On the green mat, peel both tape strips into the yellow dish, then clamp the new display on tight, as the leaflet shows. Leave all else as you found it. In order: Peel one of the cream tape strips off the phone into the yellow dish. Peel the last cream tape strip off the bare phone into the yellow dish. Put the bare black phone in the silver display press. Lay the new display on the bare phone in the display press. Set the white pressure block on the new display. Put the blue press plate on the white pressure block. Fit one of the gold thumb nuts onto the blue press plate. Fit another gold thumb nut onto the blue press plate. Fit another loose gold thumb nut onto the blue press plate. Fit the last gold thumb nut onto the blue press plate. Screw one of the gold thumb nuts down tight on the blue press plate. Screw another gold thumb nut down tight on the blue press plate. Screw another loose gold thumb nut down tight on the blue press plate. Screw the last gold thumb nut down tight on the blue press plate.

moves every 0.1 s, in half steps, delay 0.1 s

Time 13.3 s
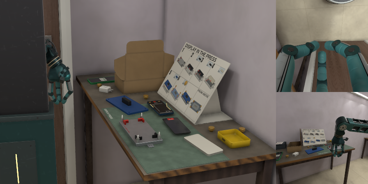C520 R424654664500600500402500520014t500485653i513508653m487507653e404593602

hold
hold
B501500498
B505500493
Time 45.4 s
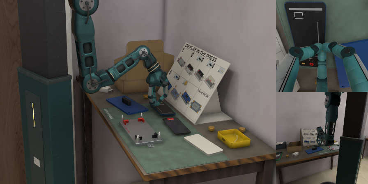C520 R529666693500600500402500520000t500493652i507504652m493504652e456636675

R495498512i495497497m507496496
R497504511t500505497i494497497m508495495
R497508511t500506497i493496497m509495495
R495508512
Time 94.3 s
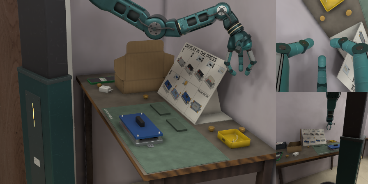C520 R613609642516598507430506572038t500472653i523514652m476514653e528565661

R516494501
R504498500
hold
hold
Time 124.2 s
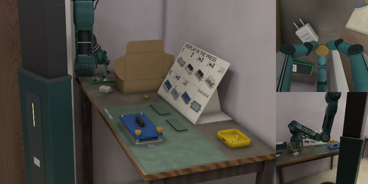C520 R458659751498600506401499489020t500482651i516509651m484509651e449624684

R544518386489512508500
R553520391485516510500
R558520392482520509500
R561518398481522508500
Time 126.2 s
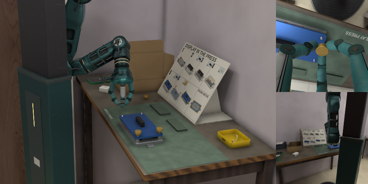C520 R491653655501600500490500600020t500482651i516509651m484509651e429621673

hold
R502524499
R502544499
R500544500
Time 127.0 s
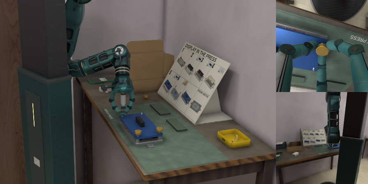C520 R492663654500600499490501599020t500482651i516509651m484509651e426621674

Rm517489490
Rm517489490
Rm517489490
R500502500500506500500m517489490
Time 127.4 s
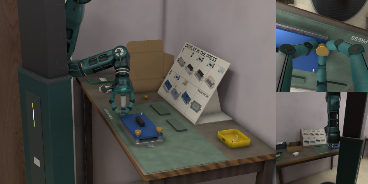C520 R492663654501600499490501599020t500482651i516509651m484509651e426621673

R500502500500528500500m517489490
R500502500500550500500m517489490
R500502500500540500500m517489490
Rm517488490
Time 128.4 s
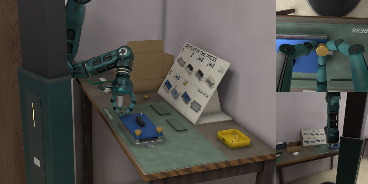C520 R492663654501600499515501599021t500482651i517510651m484509651e430622673

R501464502503498494500t500498500i501501500m499501500
R508454511501478493500t500498500i501501500m498501500
R520460526497454495500t500495500i504502500m495503500
R540482551494430497500t500495501i504502501
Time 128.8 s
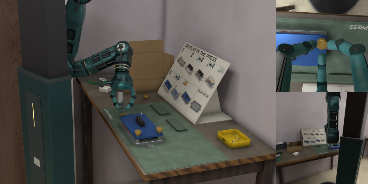C520 R493657655504600500510499600024t500479652i518510651m482510651e430622673

R555506575494416497500t500495501i504502501m496502501
R562520592495414498500
R560522602496418500500i502501501m498501501
R552514608496426500500
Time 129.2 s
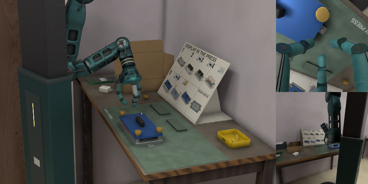C520 R503656669506600499456504590035t500474653i522513652m478513652e432622667

R545504614498432501500
R535494617499438503500
R529486618500444504500
R524480618500448504500
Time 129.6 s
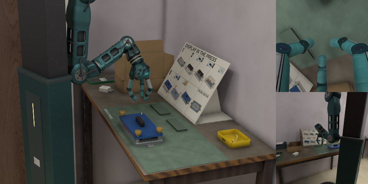C520 R513657695505600498415505553037t500473653i523513653m477513653e447624670

R520478619503448505500
R517478618502448504500
R516484616502448504500
R512506604502448504500
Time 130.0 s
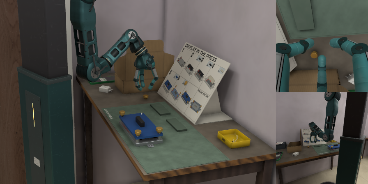C520 R517653720503600499402503518037t500473653i523513653m477513653e459624682

R509526586502452504500
R506536551501466502500
R504532520503482501500
R501520502
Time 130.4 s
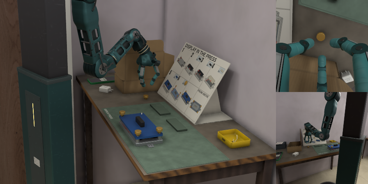C520 R519658735501600499401501488037t500473653i523513653m477513653e461623685

hold
hold
R500500500500500500500
R501504502
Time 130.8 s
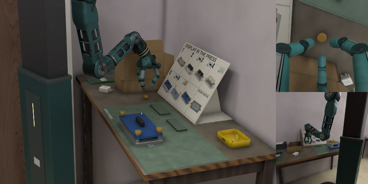C520 R518659735500600500401500487037t500473653i523513653m477513653e461623685

R501524502
R502546499
R501554497
R499546498
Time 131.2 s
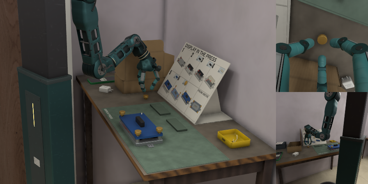C520 R519666735500600500401500487037t500473653i523513653m477513653e460623684

R500538500500498500500
R500530500
R500516500
hold
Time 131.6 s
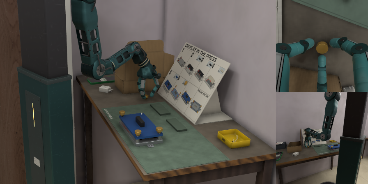C520 R519673735500600500401500486037t500473653i523513653m477513653e459623683

hold
Rt500503500i497498500m503499500
Rt500509500i492496500m507496500
Rt500513500i489494500m511494500
Rt500502499i497498499m503499499
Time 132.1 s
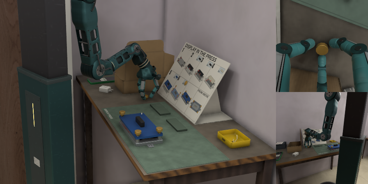C520 R519673735500600500401500486027t500479653i519511653m481511653e459623683

Rt500506497i491495496m508495496
Rt500512493i484491490m515491490
Rt500516492i480488488m520489488
Rm519489489
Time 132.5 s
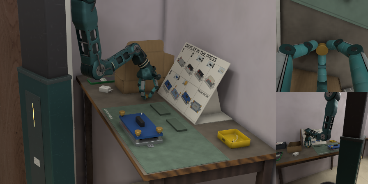C520 R519673735500600500401500486020t500482652i516509652m484509651e459623683

hold
hold
R500480500500502500500
R500460496500504500500
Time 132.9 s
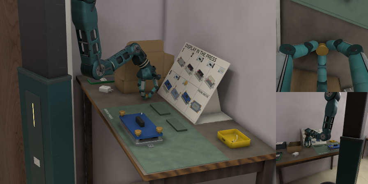C520 R519673735500600500401500486019t500482651i516509652m484509651e459623683

R501438477501512502500
R501430450499520503500
R501442420497528504500
R500464398497532504500
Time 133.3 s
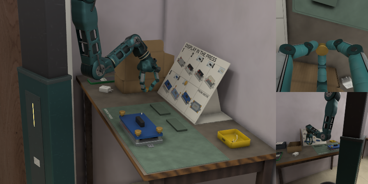C520 R519659726499600500400499500019t500482651i516509652m484509651e459624681

R498480386497534506500
R497486384497534506500
R498486386496532505500
R496484385496528505500
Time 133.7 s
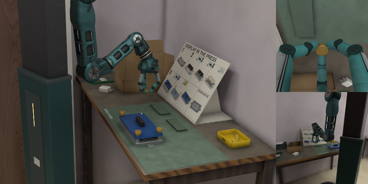C520 R518655702495600500403496523019t500482651i516509652m484509651e453624675

R492478387496526505500
R488472387496526502500
R484468389496522497500
R481470390497520495500
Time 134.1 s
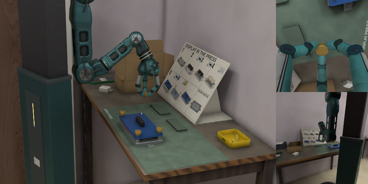C520 R517651682494600500408494539019t500482651i516509652m484509651e449624673

R479490405498518492500
R481510422498514492500
R488524452499508494500
R495526478500506496500
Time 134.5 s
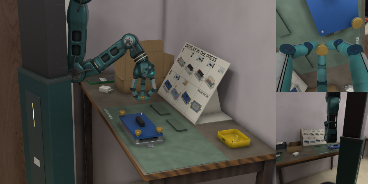C520 R513649663499600500413499549019t500482651i516509652m484509651e441624673

R499518494
R500508500i482488488m517489490
hold
R500500500
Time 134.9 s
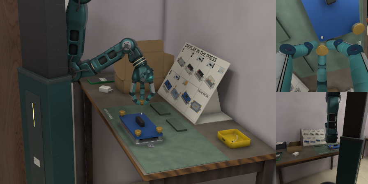C520 R513653662500600500414500551019t500482651i515509652m484509651e438623674

R500502500
R500522500497500499500
R499542498
R499542498i482488489m517489490
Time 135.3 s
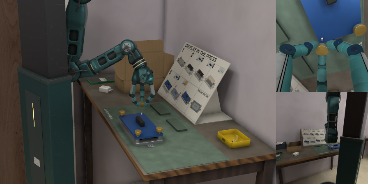C520 R513657662500600499414501551019t500482651i515509652m484509651e435623674

R499530498
R500520500
R500516500
Ri482488489m517489490
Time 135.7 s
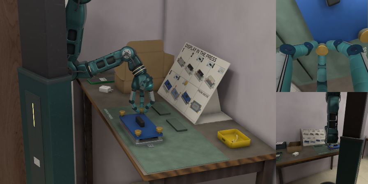C520 R512662662500600499414501551019t500482651i515509652m484509651e433623674

Ri482488489m517489490
R500502500i482488489m517489490
Ri482488489m517489490
R500500500500506500500i482488489m517488490
R500502500500536500500i482488489m517488490
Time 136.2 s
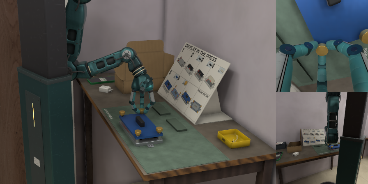C520 R513663662501600499415501552019t500482651i515509652m484509651e434623674

R500502500501572502500i482488489m517488490
R500502500500592500500i482488489m517488490
R500502500500596500500i482488489m517488490
R500500500500596500500i482488489m517488490
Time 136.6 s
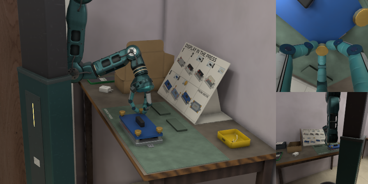C520 R512663662500600499457501590019t500482651i515509652m484509651e442624672

R502500499501590502500i482488489m517488490
R502500499499556503500i482488489m517488490
R502500499498522501500i482488489m517488490
Ri482488489m517488490
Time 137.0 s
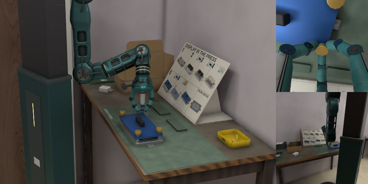C520 R512663662500600499499501600019t500482651i515509652m484509651e450624673

Ri482488489m517488490
Rt500510495i486491492m513491493
Rt500504499i495497498m505497498
R500498500t500499500i501500500m499500500
R500488500503500496500t500499500
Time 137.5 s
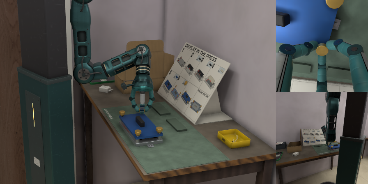C520 R512663662500600499499501600020t500482652i516509652m484509651e450624673

R499478498503500492500t500498500i501501500m499501500
R499476498502500490500t500498499i501501499m498501499
R498480501503500492500t500495500i505503500m495503500
R498488501t500494500
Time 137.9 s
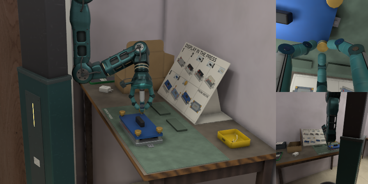C520 R513659662505600500499500600025t500479651i518510652m482511651e448624673

Rt500495501m496502501
hold
Ri501501500
R500498500
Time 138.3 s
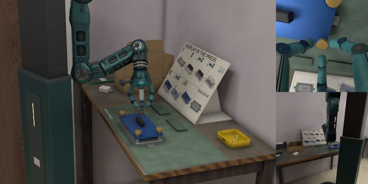C520 R513658662506600501499499600036t500473652i523513652m477513652e448624673

R500490500m499501500e500490500
R500474500e500474500
R500460500e500460500
R500454500e500456500
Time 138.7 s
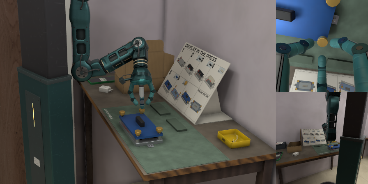C520 R512652662506600501499499600037t500473652i523514652m476514652e448620673

R500460500e498458501
R500474500e497470499
hold
hold
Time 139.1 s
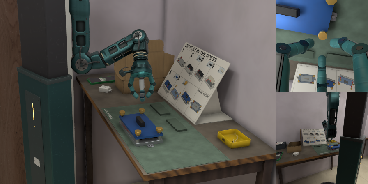C520 R512647662506600501499499600037t500473652i523514652m476514652e448614673

hold
hold
R515498503499490498500
R536498508498476496500
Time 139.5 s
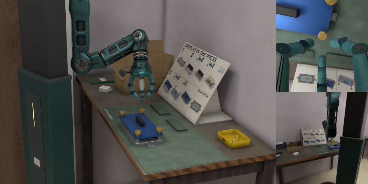C520 R513647662506600501498499600037t500473652i523514652m476514652e448614673

R561496513495458496500
R583494515495444496500
R599492520494436494500
R606492521494430492500
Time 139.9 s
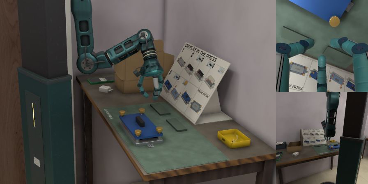C520 R527646664508600501466502594037t500473652i523514652m476514652e454614673

R609492522491426491500
R609492522491426491500
R609492522491426491500
R608492520491428491500
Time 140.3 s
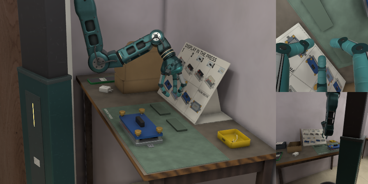C520 R549644669512599500424509564037t500473652i523514652m476514652e466612675

R598492518491436491500
R585492516492444493500
R558494512494460494500
R536496508495476496500
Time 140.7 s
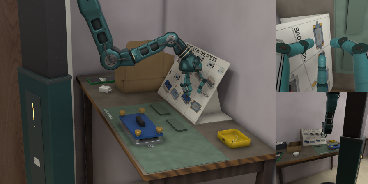C520 R570643673517599500404516522037t500473652i523514652m476514652e480608674

R515498503498488496500
hold
hold
B500500501
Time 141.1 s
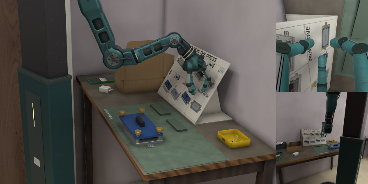C520 R572643673518598500403518517037t500473652i523514652m476514652e481608674

B498500510
B495500525
R498500501 B491500544
R496500502 B489499558
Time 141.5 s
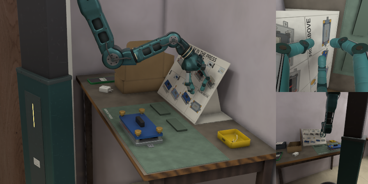C520 R570643681518598501402518511037t500473652i523514652m476514652e479608676

R496498502 B487499567
B486499568
R501500502 B486499565
B489499557
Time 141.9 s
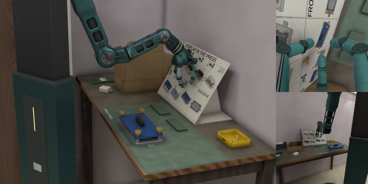C520 R559643702518598505402518492037t500473652i523514652m476514652e471608679

B492500544
R502500499 B495500526
hold
R503500496
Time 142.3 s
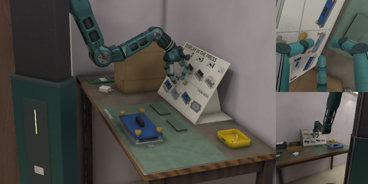C520 R553643711517598506403518483037t500473652i523514652m476514652e468608681

hold
hold
R498500501
hold
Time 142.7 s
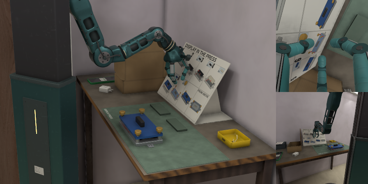C520 R553643711517598506403518483037t500473652i523514652m476514652e468608681

hold
hold
B498500501
B491500503
B480500508
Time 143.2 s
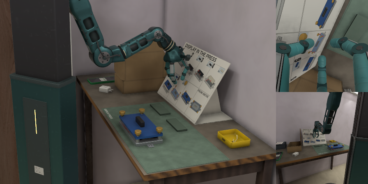C520 R553643711517598506403518483037t500473652i523514652m476514652e467608680

B468500513
B457499518
B447499521
B440499523
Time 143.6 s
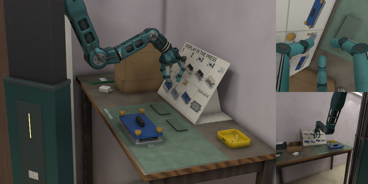C520 R546643704517598506404518480037t500473652i523514652m476514652e461608671

B435499524
R500500500 B433498526
B432498526
B434498524
